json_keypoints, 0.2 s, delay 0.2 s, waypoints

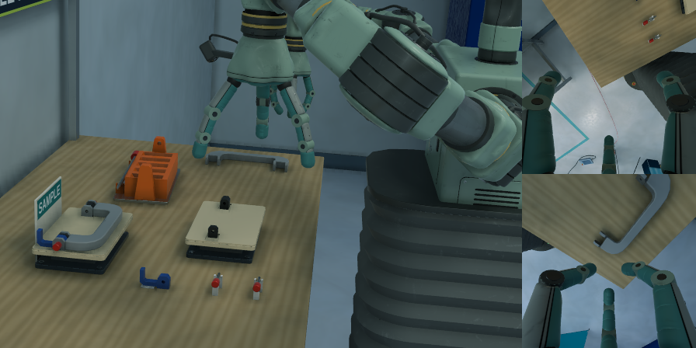R 380 -685 145, -1 6 -100, 8 -99 -7, 43, tips 0 -30 146, 26 15 147, -26 15 147. L 381 298 327, 0 0 -100, 0 -100 0, 142, tips 0 82 147, 71 -41 147, -71 -41 147. Base. Camera 290 1431 647, 7 -95 -30, -99 -9 6
{"right": {"points": [381.4, -692.6, 265.1, 377.4, -653.4, 147.4, 382.3, -716.3, 143.3], "thumb": [0.0, -29.6, 146.2], "index": [25.7, 14.6, 146.5], "middle": [-25.7, 14.6, 146.5]}, "left": {"points": [380.8, 297.4, 446.6, 380.5, 216.6, 326.5, 380.6, 378.7, 326.8], "thumb": [0.0, 82.0, 146.6], "index": [71.1, -41.1, 146.5], "middle": [-71.1, -41.0, 146.5]}, "base": [0.0, 0.0, 0.000]}

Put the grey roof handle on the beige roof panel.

{"right": {"points": [381.5, -693.6, 265.2, 378.3, -654.1, 147.6, 382.8, -717.2, 143.4], "thumb": [0.0, -29.6, 146.8], "index": [26.0, 14.5, 146.9], "middle": [-26.0, 14.6, 146.9]}, "left": {"points": [380.0, 297.4, 446.6, 380.0, 216.4, 326.6, 379.9, 378.5, 326.7]}, "base": [0.8, -54.1, -0.004]}
